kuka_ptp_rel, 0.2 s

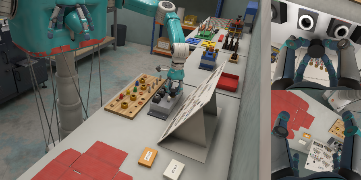R joints 96 60 -63 103 110 -103 -22, 416 -199 1242, 0 0 -100, 0 100 0, 126, tips 0 -73 123, 72 0 123, 0 72 123, -72 0 123. L joints 67 49 -84 77 -95 67 -152, 517 287 884, 0 -1 -100, -97 24 0, 38, tips 0 26 122, 25 0 122, 0 -25 123, -26 0 123. Torso joints 546. Base. Camera 1009 -571 1434, -57 65 -50, 73 68 6

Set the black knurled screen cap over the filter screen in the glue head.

L: PTP_REL {A1 -0.07, A2 0.03, A3 0.12, A4 -0.01, A5 -0.04, A6 0.09, A7 3.07}
L: GRIP(36.8)
